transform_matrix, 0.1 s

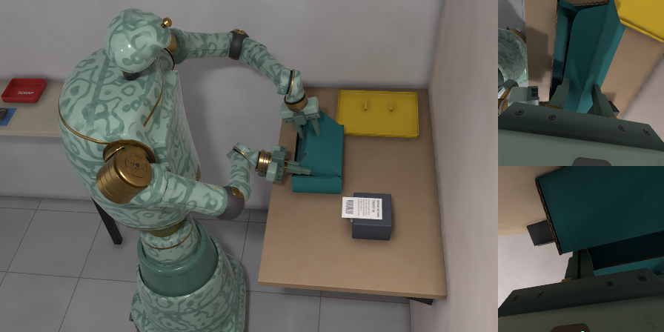R 466 87 97, 97 -12 -21, 13 99 3, 2. L 478 187 160, 26 -3 -96, 96 -9 26, 42. Base. Camera 460 -1074 1424, -10 66 -74, 99 3 -10
right matrix: -0.207 0.134 0.969 0.466 0.060 0.990 -0.124 0.087 -0.977 0.032 -0.213 0.097; gripper: 0.002
left matrix: 0.094 0.961 0.262 0.478 0.996 -0.089 -0.030 0.187 -0.005 0.264 -0.965 0.160; gripper: 0.042
base: 0.000 0.000 0.000

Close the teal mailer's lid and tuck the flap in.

right matrix: -0.201 0.133 0.971 0.465 0.060 0.990 -0.124 0.087 -0.978 0.034 -0.207 0.097; gripper: 0.014
left matrix: 0.093 0.961 0.262 0.478 0.996 -0.088 -0.030 0.187 -0.006 0.263 -0.965 0.159; gripper: 0.040
base: 0.000 0.000 0.001
